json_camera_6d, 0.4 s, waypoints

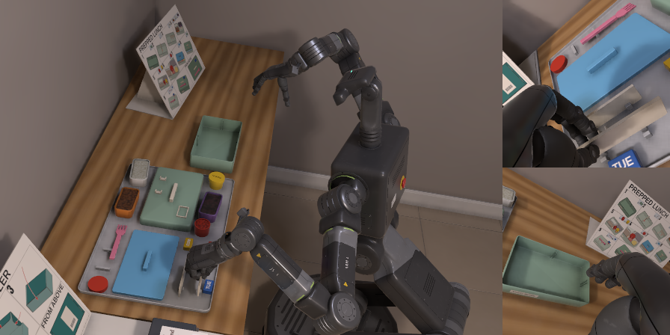R 65 -229 1967, -12 77 62, -89 -36 27, 96, tips 15 -12 123, 21 106 124, 4 106 125, -13 107 122, -28 104 102. L -136 288 1623, -13 77 62, 99 16 0, 0, tips 15 -39 124, 23 -53 125, 6 -53 125, -10 -40 61, -21 -40 54. Base. Camera 1321, 12 -77 -62
{"right": {"position": [0.065, -0.229, 1.967], "rotation": [-0.437, 0.522, -0.732, -0.891, -0.361, 0.274], "gripper": 0.096, "thumb": [0.015, -0.012, 0.123], "index": [0.021, 0.106, 0.124], "middle": [0.004, 0.106, 0.125], "ring": [-0.013, 0.107, 0.122], "little": [-0.028, 0.104, 0.102]}, "left": {"position": [-0.136, 0.288, 1.623], "rotation": [0.103, -0.614, 0.782, 0.987, 0.164, -0.002], "gripper": 0.000, "thumb": [0.015, -0.039, 0.124], "index": [0.023, -0.053, 0.125], "middle": [0.006, -0.053, 0.125], "ring": [-0.010, -0.040, 0.061], "little": [-0.021, -0.040, 0.054]}, "base": [0.000, 0.000, 0.000]}

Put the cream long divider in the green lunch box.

{"right": {"position": [0.065, -0.229, 1.967], "rotation": [-0.437, 0.521, -0.733, -0.891, -0.361, 0.274], "gripper": 0.096, "thumb": [0.015, -0.012, 0.123], "index": [0.021, 0.106, 0.124], "middle": [0.004, 0.106, 0.125], "ring": [-0.013, 0.107, 0.122], "little": [-0.028, 0.104, 0.102]}, "left": {"position": [-0.131, 0.213, 1.653], "rotation": [0.273, -0.572, 0.774, 0.952, 0.275, -0.133], "gripper": 0.000, "thumb": [0.018, -0.058, 0.116], "index": [0.021, -0.043, 0.122], "middle": [0.005, -0.044, 0.120], "ring": [-0.010, -0.041, 0.057], "little": [-0.021, -0.041, 0.051]}, "base": [0.000, 0.000, 0.000]}
